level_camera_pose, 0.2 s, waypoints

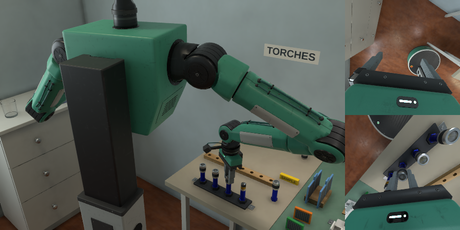R 194 788 1033, 0 100 0, -27 0 96, 27. L -391 668 1564, 0 100 0, 89 0 -45, 110. Base. Camera 1661, -2 44 90, 100 4 0
R548697508500600500473500596027 L402667641500600500589500455110 B500500500

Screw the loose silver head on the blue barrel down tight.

R548697508500600500502500600021
